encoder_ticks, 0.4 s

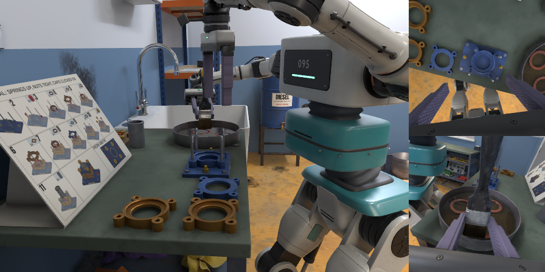R joints 108 107 -118 81 -31 98 -107, 281 -449 72, 14 89 -42, 99 -15 2, 50. L joints 117 2 -85 84 -63 98 -95, 366 -61 204, 0 0 -100, 0 -100 0, 128. Torso joints 305. Base. Camera 648 726 331, -28 -92 -27, -95 30 -2
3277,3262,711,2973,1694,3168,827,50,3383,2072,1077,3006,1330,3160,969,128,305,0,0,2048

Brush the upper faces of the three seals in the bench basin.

3263,3149,677,2877,1743,3165,829,40,3384,2071,1077,3008,1331,3160,971,128,305,0,0,2048
